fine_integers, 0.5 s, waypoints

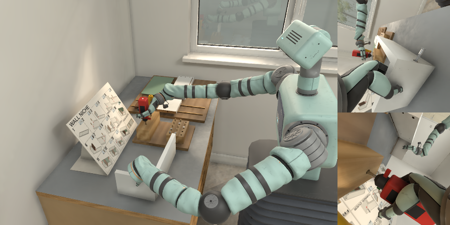R 732 -202 160, 91 23 -34, -24 97 0, 49, tips 12 0 105, 19 60 106, 3 62 106. L 599 180 86, 39 -1 -92, 3 100 0, 11, tips 13 -24 104, 20 -48 105, 6 -48 105. Base. Camera 268 936 912, 22 -82 -52, -97 -25 -2
73185,-20164,15982,-2357,19084,1658,4865,1246,-13,10469,1854,5983,10583,346,6241,10584,59873,17981,8604,442,27429,-65,1124,1275,-2440,10386,1986,-4810,10451,636,-4838,10532,0,0,0

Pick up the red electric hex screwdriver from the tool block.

73254,-20125,15945,-2347,19086,1658,625,1446,1187,10469,1587,2539,8872,497,2623,8060,59886,18002,8421,447,27399,-42,0,1918,-6536,7890,1580,-2861,9453,319,-2769,9249,-1,-1,0
